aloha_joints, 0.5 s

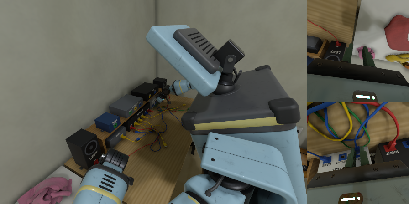R joints 96 61 -94 65 87 -37 6, 630 -535 34, 51 0 -86, 0 100 0, 13. L joints 111 67 -100 132 50 -70 73, 470 284 140, 50 0 -87, 0 100 0, 28. Torso joints 419. Base. Camera 111 492 706, 41 -77 -48, -89 -46 -1
[1.934, 1.175, -1.745, 2.305, 0.875, -1.219, 1.276, 0.25, 1.680, 1.060, -1.634, 1.133, 1.512, -0.650, 0.113, 0.12, 0.419, 0.000, 0.000, 0.000]

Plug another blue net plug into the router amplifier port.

[1.934, 1.172, -1.745, 2.300, 0.877, -1.218, 1.275, 0.25, 1.675, 1.009, -1.614, 1.050, 1.548, -0.663, 0.060, 0.00, 0.419, 0.000, 0.000, 0.000]
